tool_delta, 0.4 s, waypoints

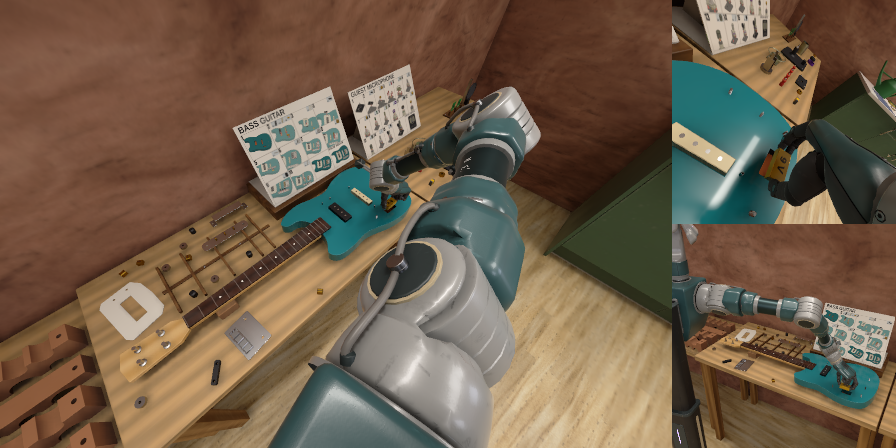R 193 672 607, 0 100 0, 73 0 69, 43, tips 15 17 124, 23 75 125, 7 75 125, -10 43 56, -22 42 50. Base. Head -57 53. Camera 769, 0 80 60, 100 0 0

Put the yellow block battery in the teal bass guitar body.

R497507509500500500485t501520496i499490499m499490497r500500500l501499501 B500500500 E500500
